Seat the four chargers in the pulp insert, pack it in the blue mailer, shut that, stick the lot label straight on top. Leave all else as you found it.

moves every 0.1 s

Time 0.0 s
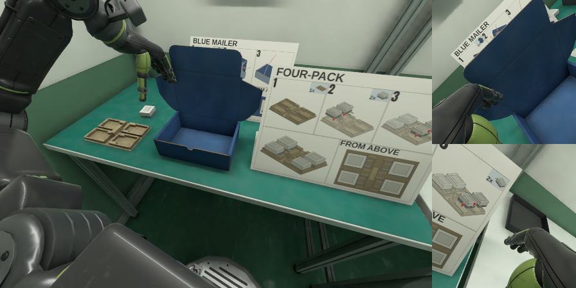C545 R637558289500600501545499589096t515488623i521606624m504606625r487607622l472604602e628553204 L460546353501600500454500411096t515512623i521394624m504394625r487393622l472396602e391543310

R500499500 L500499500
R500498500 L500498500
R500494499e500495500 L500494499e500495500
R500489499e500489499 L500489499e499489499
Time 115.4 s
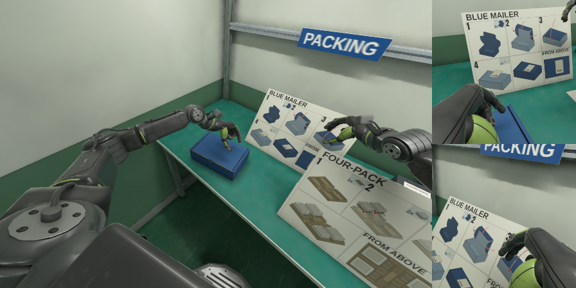C545 R603594358468583546546471584048t515515625i523578626m507578626r490540566l479539560e620571240 L520618369543582461433500426035t515487624i515419625m507457574r490460566l479461560e420581325

B496439508
B496441508
B496446508
B496452507
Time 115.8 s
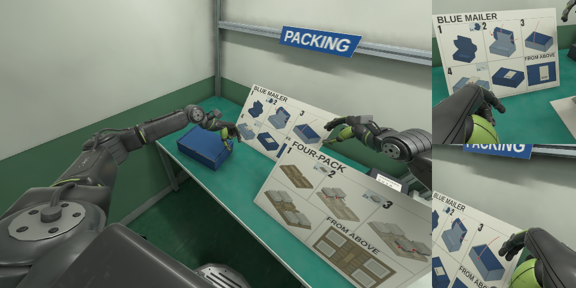C545 R602594359468583546546471584048t515515625i523578626m507578626r490540566l479539560e619571240 L520618369542582461433500426035t515487624i515419625m506457574r490460566l479461560e419581326

B497459506
B497467505
B498476503
B499486502
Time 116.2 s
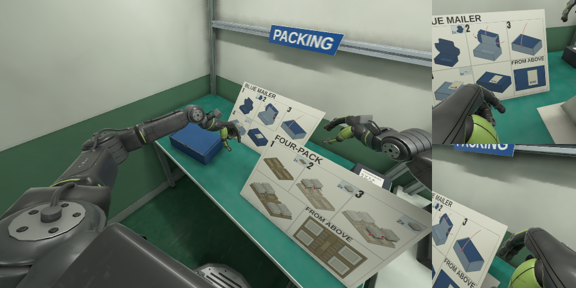C545 R602594359468583546546471584048t515515625i523578626m507578626r490540566l479539560e618571240 L520618370542582462433500426035t515487624i515419625m506457574r490460566l479461560e419581326

B500495501
hold
hold
hold
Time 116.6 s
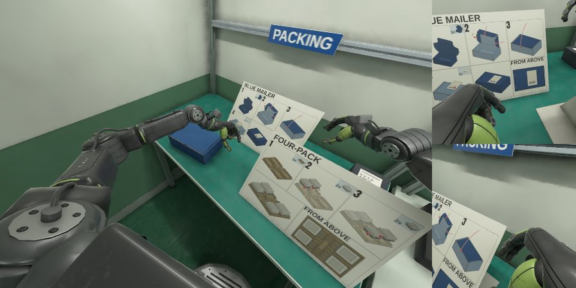C545 R602594358468583546546471584048t515515625i523578626m507578626r490540566l479539560e620571239 L520619369543582461433500426035t515487624i515419625m506457574r490460566l479461560e420581325

hold
hold
hold
hold
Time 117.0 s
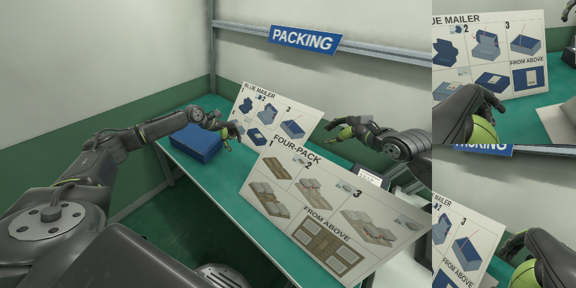C545 R602594358468583546546471584048t515515625i523578626m507578626r490540566l479539560e619571240 L520618369542582461433500426035t515487624i515419625m507457574r490460566l479461560e420581325

hold
R510494497
R522491494
R536495488
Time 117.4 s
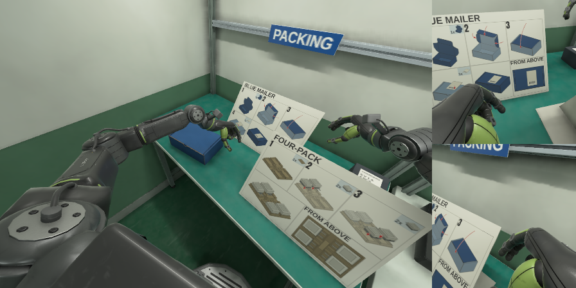C545 R607592357469583546546471584048t515515625i523578626m507578626r490540566l479539560e620569238 L520618369543582461433500426035t515487624i515419625m506457574r490460566l479461560e420581325

R544504482
R548510477502501500500
R547511473504502500500
R544513470505502499500
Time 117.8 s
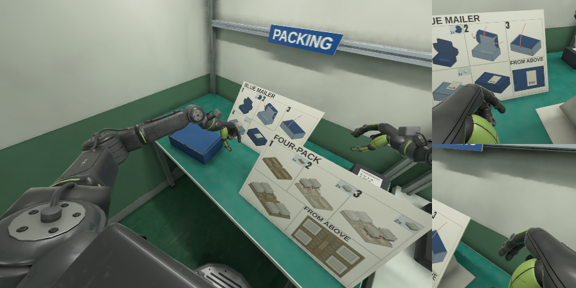C545 R627596349469582549547469583048t515515625i523578626m507578626r490540566l479539560e623570228 L520618369542582461433500426035t515487624i515419625m507457574r490460566l479461560e420581325

R542514468506502499500
R541515466507503499500e503508471
R539515465508503499500e501510471
R536516463508503499500
